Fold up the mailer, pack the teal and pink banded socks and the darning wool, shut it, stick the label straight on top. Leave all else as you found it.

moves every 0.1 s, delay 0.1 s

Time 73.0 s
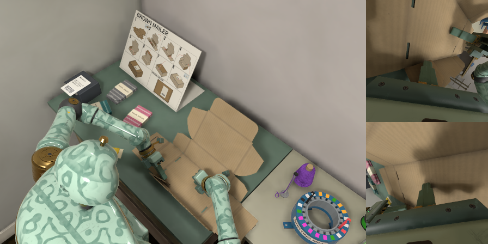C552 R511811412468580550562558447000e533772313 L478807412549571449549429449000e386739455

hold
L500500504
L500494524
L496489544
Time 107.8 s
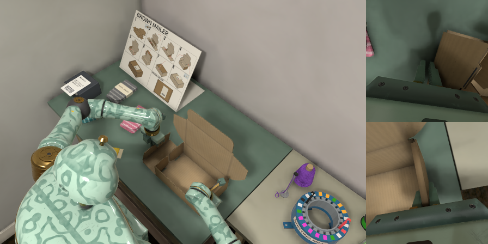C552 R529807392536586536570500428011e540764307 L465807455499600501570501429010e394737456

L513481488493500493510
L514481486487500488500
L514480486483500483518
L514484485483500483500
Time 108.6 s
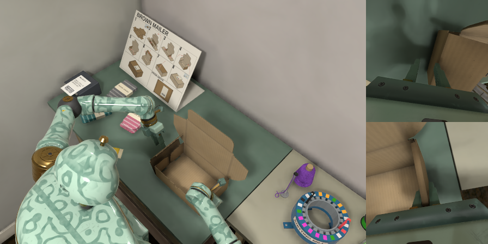C552 R529807392536586536570500429011e540764306 L475792445532589467562454436036e385738455

L521497481
L522499480
L520501481
L513502487500500500503
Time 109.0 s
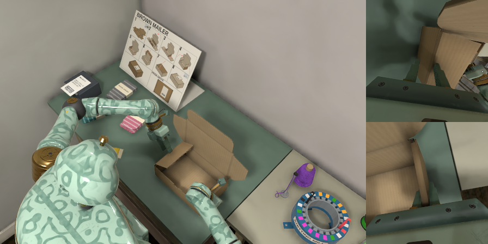C552 R529807392536586536570500429011e540764307 L483790437535587464560450438035e392740455

L506502495
hold
hold
hold
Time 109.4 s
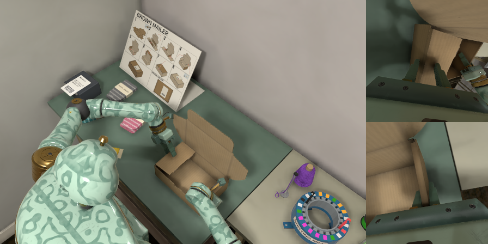C552 R529807392536586536570500429011e540764307 L485790434535587464560450438038e393740455

hold
L502505499505500506504
L504507498511500511503
L505509499517498510500
L504511503521496506494
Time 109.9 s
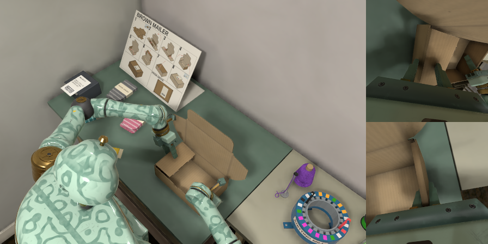C552 R529807392536586536570500429011e540764307 L486793433526594479566467433041e400737455

L504512506523496502500
L505514507524497499490
L504513509524497496493
L505514508523498494491
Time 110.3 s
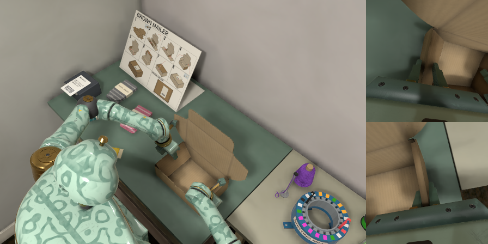C552 R530807392537586535569500428011e540764307 L488797436527595515570491429028e406736454

L503512509520499492493
L501510508515500492482
L499513509509500494500
R501507502503499497510 L497515509505500497500
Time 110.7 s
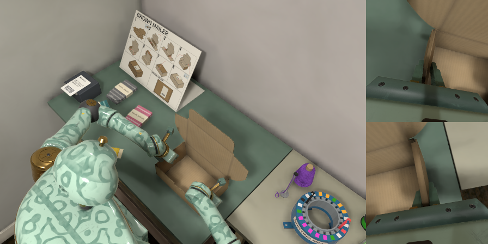C552 R530807392537586535569500428011e540764307 L488800438538586535569499428012e404741453

R501505502503499497503 L499516507503499499500
R502503501502499497505 L500518505
R502499500 L500519504
R502494499 L500519503
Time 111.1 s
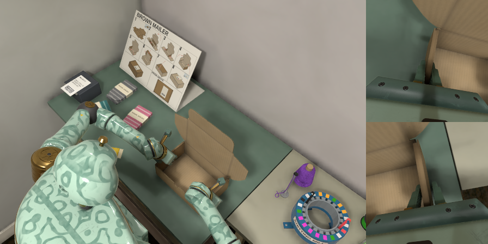C552 R529806392537586536570500428026e540764307 L488803439540583538569499428010e403743453

R497481494 L499518503
R489468489 L499520502499499502509
R485464486 L499519502
R487467487 L499520502
